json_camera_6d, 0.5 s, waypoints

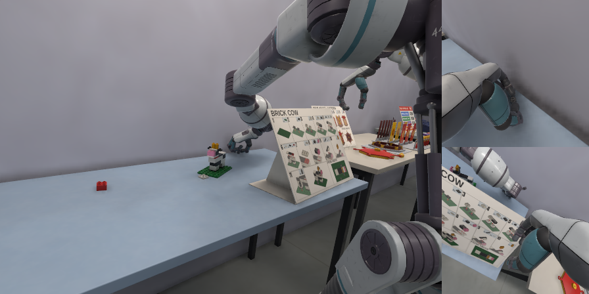R 575 -181 1177, 6 99 8, -65 -2 76, 45, tips 21 26 153, 30 90 155, 5 91 154. L 98 32 1528, -13 81 57, 98 2 18, 9, tips 24 -37 133, 26 -79 135, 9 -54 93. Base. Camera 394, 9 -97 -24
{"right": {"position": [0.575, -0.181, 1.177], "rotation": [-0.755, 0.100, -0.648, -0.653, -0.022, 0.757], "gripper": 0.045, "thumb": [0.021, 0.026, 0.153], "index": [0.030, 0.090, 0.155], "middle": [0.005, 0.091, 0.154]}, "left": {"position": [0.098, 0.032, 1.528], "rotation": [-0.134, -0.585, 0.800, 0.983, 0.025, 0.183], "gripper": 0.009, "thumb": [0.024, -0.037, 0.133], "index": [0.026, -0.079, 0.135], "middle": [0.009, -0.054, 0.093]}, "base": [0.000, 0.000, 0.000]}

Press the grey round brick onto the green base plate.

{"right": {"position": [0.575, -0.181, 1.177], "rotation": [-0.756, 0.096, -0.647, -0.652, -0.023, 0.758], "gripper": 0.044, "thumb": [0.021, 0.026, 0.153], "index": [0.030, 0.090, 0.155], "middle": [0.006, 0.090, 0.155]}, "left": {"position": [0.098, 0.033, 1.528], "rotation": [-0.126, -0.585, 0.801, 0.984, 0.027, 0.175], "gripper": 0.001, "thumb": [0.024, -0.041, 0.133], "index": [0.027, -0.070, 0.135], "middle": [0.009, -0.054, 0.093]}, "base": [0.000, 0.000, 0.000]}
